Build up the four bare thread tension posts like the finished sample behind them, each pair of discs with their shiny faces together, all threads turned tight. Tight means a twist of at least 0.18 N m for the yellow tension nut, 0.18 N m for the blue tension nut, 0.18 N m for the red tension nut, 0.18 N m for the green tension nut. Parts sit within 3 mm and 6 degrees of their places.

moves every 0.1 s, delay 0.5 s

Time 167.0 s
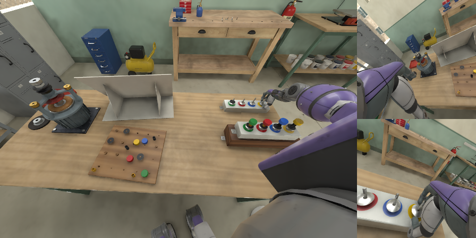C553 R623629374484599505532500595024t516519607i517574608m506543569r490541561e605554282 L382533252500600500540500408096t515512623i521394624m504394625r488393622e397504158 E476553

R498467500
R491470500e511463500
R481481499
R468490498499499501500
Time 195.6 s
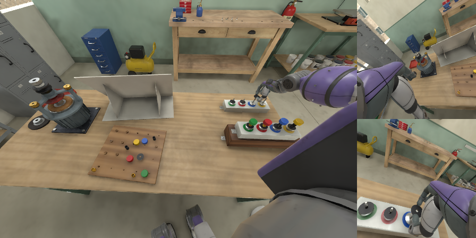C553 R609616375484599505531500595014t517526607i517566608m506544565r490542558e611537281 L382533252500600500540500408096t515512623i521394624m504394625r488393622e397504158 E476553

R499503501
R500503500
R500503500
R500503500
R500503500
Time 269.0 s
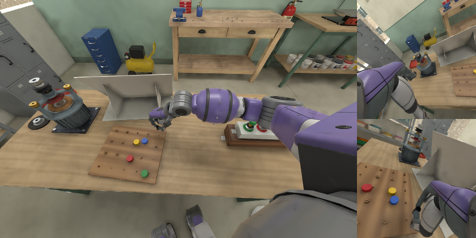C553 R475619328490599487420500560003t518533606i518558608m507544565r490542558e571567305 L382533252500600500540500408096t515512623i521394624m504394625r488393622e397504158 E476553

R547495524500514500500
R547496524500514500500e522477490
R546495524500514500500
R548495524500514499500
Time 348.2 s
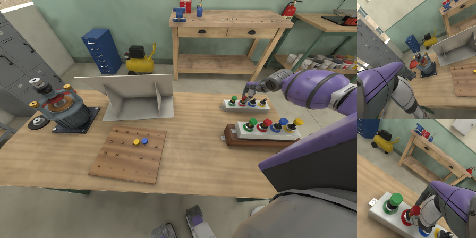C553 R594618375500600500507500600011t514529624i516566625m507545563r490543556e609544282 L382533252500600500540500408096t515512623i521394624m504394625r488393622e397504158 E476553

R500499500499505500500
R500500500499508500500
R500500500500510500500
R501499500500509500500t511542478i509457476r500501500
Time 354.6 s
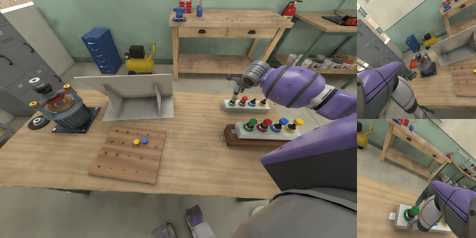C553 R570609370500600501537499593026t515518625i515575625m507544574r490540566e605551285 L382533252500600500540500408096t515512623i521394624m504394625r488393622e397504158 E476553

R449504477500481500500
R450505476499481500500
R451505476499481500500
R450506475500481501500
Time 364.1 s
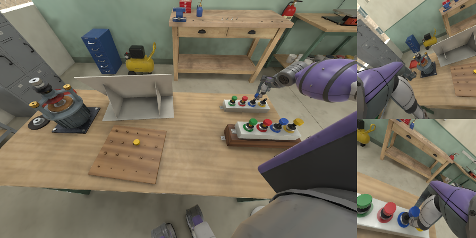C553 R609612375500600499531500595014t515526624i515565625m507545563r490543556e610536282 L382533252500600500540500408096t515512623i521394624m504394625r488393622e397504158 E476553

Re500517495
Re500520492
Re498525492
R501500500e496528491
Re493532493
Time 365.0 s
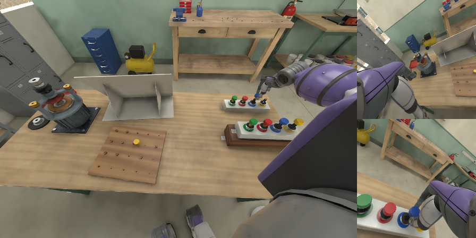C553 R609612375500600500531500595014t515526624i515565625m507545563r490543556e610545279 L382533252500600500540500408096t515512623i521394624m504394625r488393622e397504158 E476553

R500500500
hold
hold
R500501500
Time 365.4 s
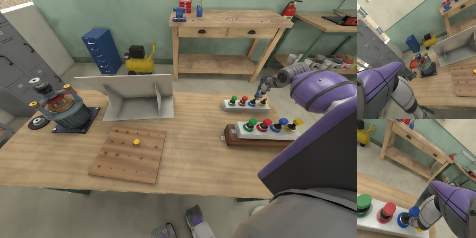C553 R609612375500600500531500595014t515526624i515565625m507545563r490543556e607556277 L382533252500600500540500408096t515512623i521394624m504394625r488393622e397504158 E476553

R500503500
R499504500
R499503500
R500503500
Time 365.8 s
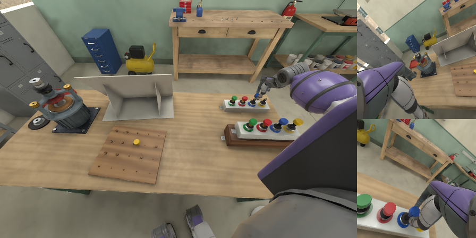C553 R609612375500600500531500595014t515526624i515565625m507545563r490543556e607556277 L382533252500600500540500408096t515512623i521394624m504394625r488393622e397504158 E476553

R500503500
R500503500
hold
hold
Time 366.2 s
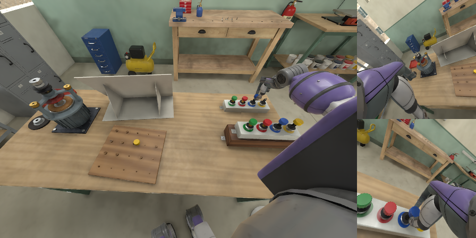C553 R609613375500600500531500595014t515526624i515565625m507545563r490543556e607556277 L382533252500600500540500408096t515512623i521394624m504394625r488393622e397504158 E476553

Rt502514497i502487497
Rt501506499i501494499
Rt500499500i500500499
R500501500i500501500
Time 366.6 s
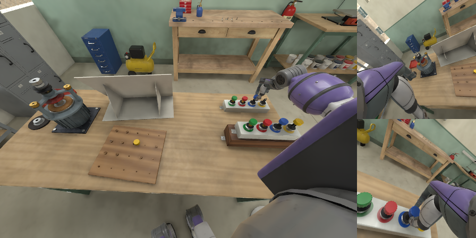C553 R609614375500600500531500595014t515526624i515566626m507545563r490543556e607557277 L382533252500600500540500408096t515512623i521394624m504394625r488393622e397504158 E476553

Rt500498500i500501500
Rt500498500i500502500
Rt500496500i500503500
Rt500495500i500507500m500499505r500498504
Ri500505500m500498507r500499505
Rt500498500m499498507r500499505
Rm499500506r500499505
R499502495r500499505
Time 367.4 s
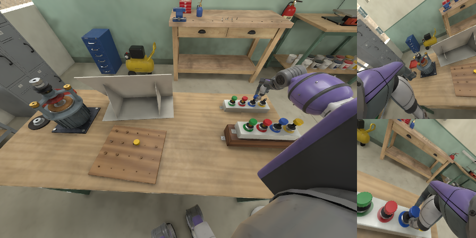C553 R609614375500600500531500595018t515524624i515568626m507545563r490543556e607557277 L382533252500600500540500408096t515512623i521394624m504394625r488393622e397504158 E476553

R497504489r500499504
R500504486m500501502
R507502487
R508502485i500494499m500500501
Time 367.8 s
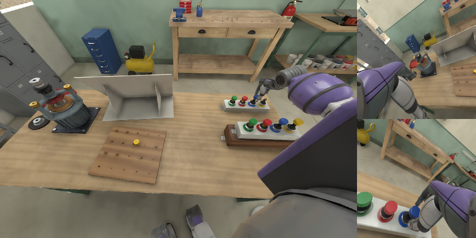C553 R609614375500600500531500595024t515520624i515574626m506542570r490542561e607557277 L382533252500600500540500408096t515512623i521394624m504394625r488393622e397504158 E476553

R505502484i501492499
R498501484i501490499
R492501486i502490499
R487501490i502490499
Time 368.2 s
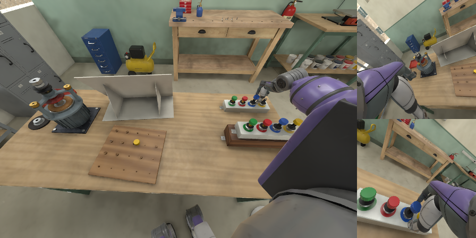C553 R609615371500600500531500595028t515519624i515580626m506544574r490540566e608557274 L382533252500600500540500408096t515512623i521394624m504394625r488393622e397504158 E476553

R483501495i503490500
R481502502
R483503508i501500501
R489501513i500504501
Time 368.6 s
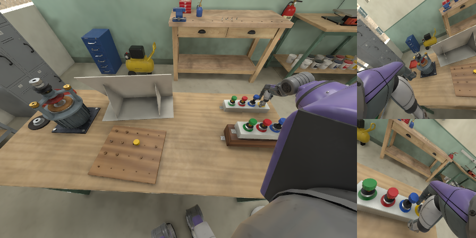C553 R610615365500600500532500595027t515519624i513578625m506543574r490540566e610557268 L382533252500600500540500408096t515512623i521394624m504394625r488393622e397504158 E476553

R496500515i500506501
R503500514i499506501
R508500513i499509501
R513500510i498509500
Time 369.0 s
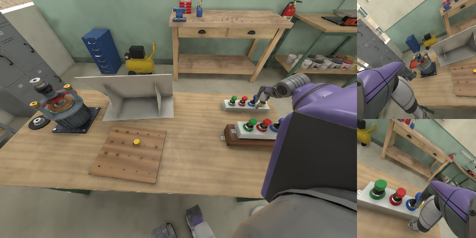C553 R604616364500600500532500595020t515519624i516566625m506543574r490540566e610559266 L382533252500600500540500408096t515512623i521394624m504394625r488393622e397504158 E476553

R517500505i498509500
R520500498i497509500
R519501491
R512501487i497496500
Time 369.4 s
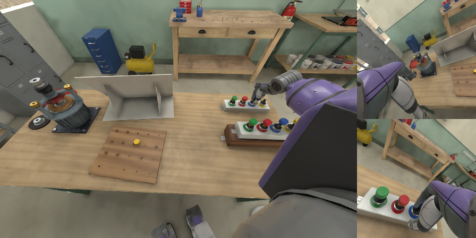C553 R603616369500600500531500595021t515519624i517568625m506543574r490540566e609558272 L382533252500600500540500408096t515512623i521394624m504394625r488393622e397504158 E476553

R505501484i499493500
R498501485i500492500
R493500486i501492499
R488500490i502491499
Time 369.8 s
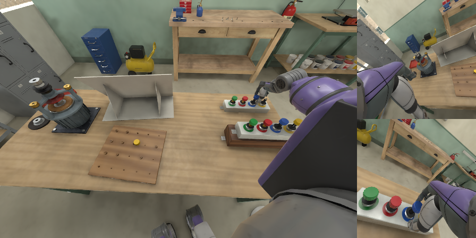C553 R609616371500600500531500595028t515520624i515582626m506543574r490540566e608557273 L382533252500600500540500408096t515512623i521394624m504394625r488393622e397504157 E476553

R483501496i502490499
R481502502i502492500
R483503508
R489503513i501502501
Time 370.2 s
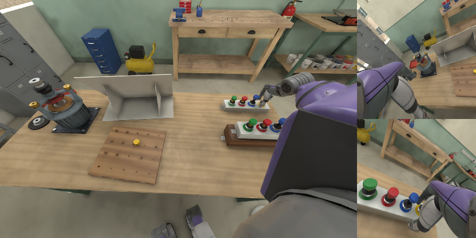C553 R610616365500600500531500595028t515519624i513581625m506543574r490540566e610557268 L382533252500600500540500408096t515512623i521394624m504394625r488393622e397504158 E476553

R495501516i500506501
R502500516i499507501
R508500514i499509501
R514500510i498510501
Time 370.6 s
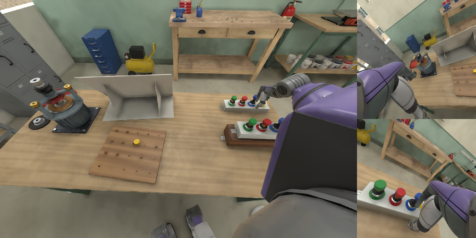C553 R605615364500600501532499595021t515519624i515567624m506543574r490540566e610559266 L382533252500600500540500408096t515512623i521394624m504394625r488393622e397504158 E476553

R517500505i498509501
R520500498i497509501
R519501492
R512501492i498496499
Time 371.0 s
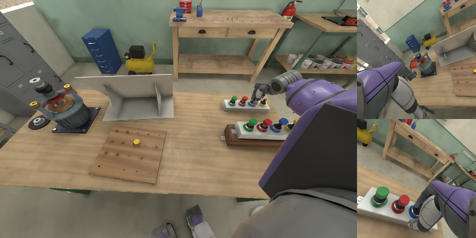C553 R603616369500600500531500595021t515519624i516568625m506543574r490540566e609558272 L382533252500600500540500408096t515512623i521394624m504394625r488393622e397504158 E476553

Ri499493499
R500500499i500493499
Ri500493500
Ri501492500
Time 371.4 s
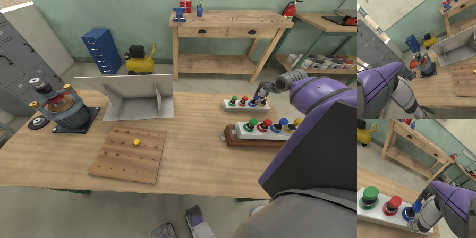C553 R609616370500600500531500595029t515519624i515583626m506543574r490540566e608557273 L382533252500600500540500408096t515512623i521394624m504394625r488393622e397504157 E476553

Ri501491500
R500500495i502491499
R500500489i502490499
R497500485i502490499
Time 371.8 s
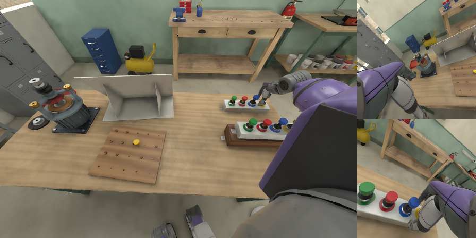C553 R611616369500600500531500595027t515519624i513580625m506543574r490540566e609557272 L382533252500600500540500408096t515512623i521394624m504394625r488393622e397504158 E476553

R492500486i502490499
R486501490
R482501496i502494499
R482501503i502499500
R485500509i501503501
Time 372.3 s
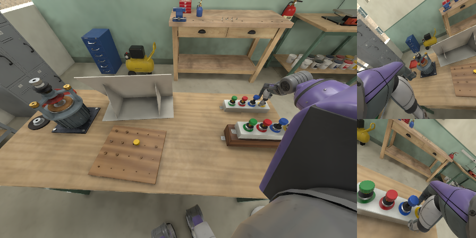C553 R611616367500600500532500595026t515519624i514577625m506543574r490540566e610557269 L382533252500600500540500408096t515512623i521394624m504394625r488393622e397504157 E476553

R490500512i500506501
R496500515i499507501
R502500515i499509501
R508500513i499509501
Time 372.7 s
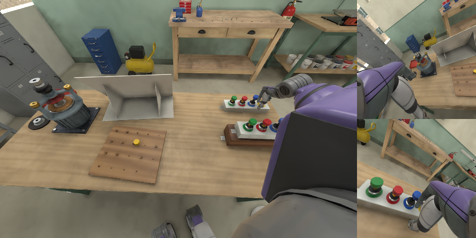C553 R607616363500600500532500595020t515519624i515566624m506543574r490540566e610559266 L382533252500600500540500408096t515512623i521394624m504394625r488393622e397504158 E476553

R514500510i498509501e500494508
R518500505i498508501
R520500498i498508501
R518501492i497501500
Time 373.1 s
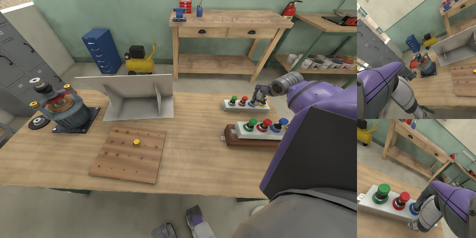C553 R602616367500600500531500595021t515519624i517567624m506543574r490540566e609558271 L382533252500600500540500408096t515512623i521394624m504394625r488393622e397504158 E476553

R512501487i497496499
R505500485i498493499
R498500485i500492499
R493501486i501492500
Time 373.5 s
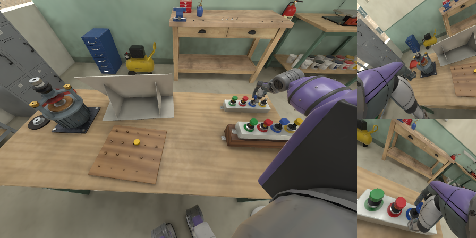C553 R606615371500600500530500595026t515519624i517578626m506543574r490540566e609556274 L382533252500600500540500408096t515512623i521394624m504394625r488393622e397504157 E476553

R488501491i501491500
R483501495i502491500
R480502502i502492499
R482503508i501498500
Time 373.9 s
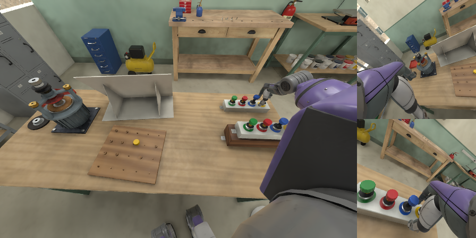C553 R611616367500600500531500595028t515519624i513581625m506543574r490540566e610556270 L382532252500600500540500408096t515512623i521394624m504394625r488393622e397504158 E476553

R489502514i501503500
R496500516i500506501
R503499515i499507501
R508499514i499509501
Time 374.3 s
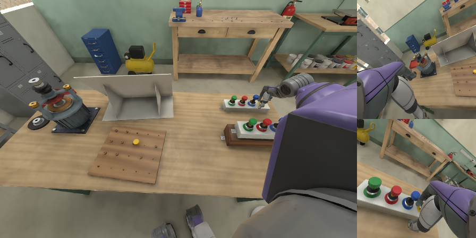C553 R607615363500600500532500595023t515519624i514572625m506543574r490540566e611557266 L382532252500600500540500408096t515512623i521394624m504394625r488393622e397504158 E476553

R514500511i498510501
R517500505i498510501
R520501498i497509501
R519501492
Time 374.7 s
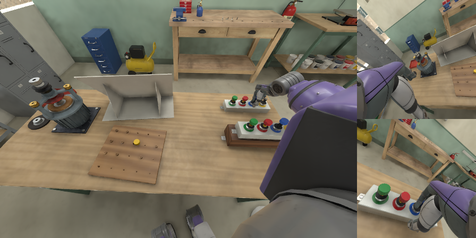C553 R602616367500600500531500595020t515519624i516566624m506543574r490540566e609557270 L382532252500600500540500408096t515512623i521394624m504394625r488393622e397504158 E476553

R512501487i498495499
R505500485i499493499
R498500485i500493499
R493500487i501492500e503502487
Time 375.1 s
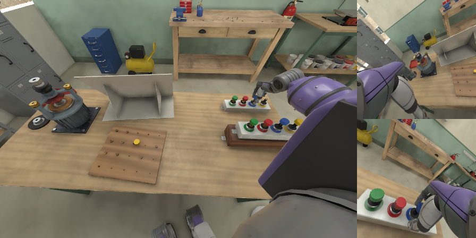C553 R606616371500600500530500595026t515519624i517578626m506543574r490540566e609556274 L382533252500600500540500408096t515512623i521394624m504394625r488393622e397504157 E476553

R493500491i501492500e502500492
R494501496i501491500e501499497
Ri501493500
Ri501495500
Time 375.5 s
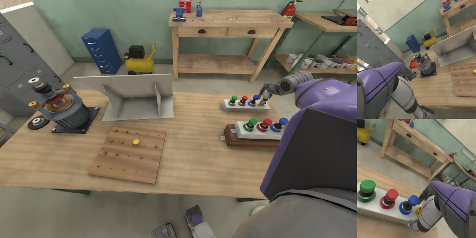C553 R611616367500600500531500595028t515519624i513580625m506543574r490540566e610556269 L382532252500600500540500408096t515512623i521394624m504394625r488393622e397504158 E476553

Ri501498500
Ri501500500
R494501501i501502500
R488501500
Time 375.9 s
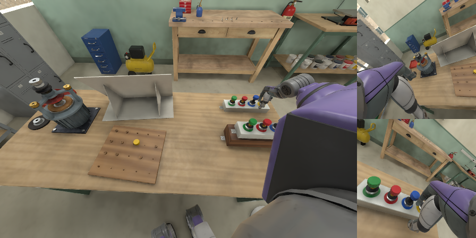C553 R609616363500600500532500595025t515519624i514574625m506543574r490540566e611556266 L382533252500600500540500408096t515512623i521394624m504394625r488393622e397504158 E476553

R484501503i501504500
R484501509i501506501
R488500514i501507501
R494500517i500509501
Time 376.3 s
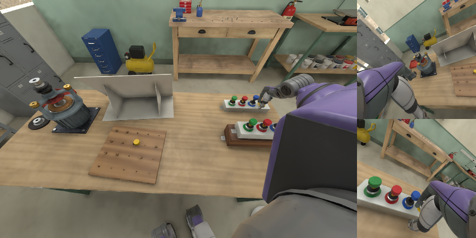C553 R609616363500600500532500595022t515519624i515569625m506543574r490540566e611556266 L382533252500600500540500408096t515512623i521394624m504394625r488393622e397504158 E476553

R502500517i500509501
R508499515i499508500
R512500510
R516500506
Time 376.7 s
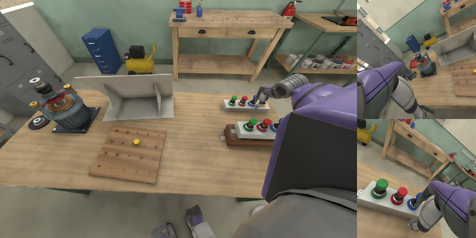C553 R604616364500600500532500595021t515519624i516567624m506543574r490540566e611557267 L382533252500600500540500408096t515512623i521394624m504394625r488393622e397504158 E476553

R519500499
R518500493i498498500
R513500488i498495500
R506500485i498492500
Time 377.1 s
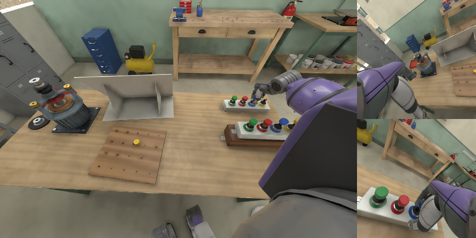C553 R603616370500600500531501595025t515519624i517574626m506543574r490540566e609556273 L382533252500600500540500408096t515512623i521394624m504394625r488393622e397504158 E476553

R499500484i499491500
R493500486i500491500
R487501490i501492500
R482501495i502491499
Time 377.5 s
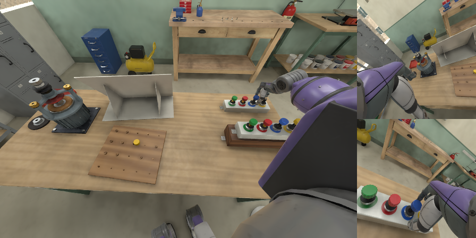C553 R609616370500600500531500595029t515519624i516583625m506543574r490540566e609555273 L382533252500600500540500408096t515512623i521394624m504394625r488393622e397504157 E476553

R481502501i502491499
R480503508i502494499
R487503514i501502501
R494501517i500504501e496494517
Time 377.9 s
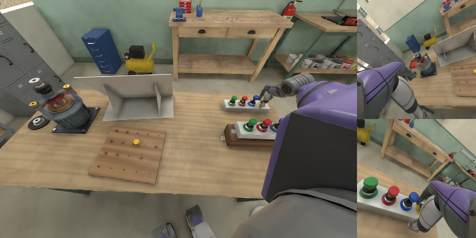C553 R610616364500600500532500595027t515519624i513579626m506543574r490540566e611556267 L382533252500600500540500408096t515512623i521394624m504394625r488393622e397504158 E476553

R501499516i499506501e496495516
R508499514i499507501e497495512
R513499511i498508501
R517500506i498508501
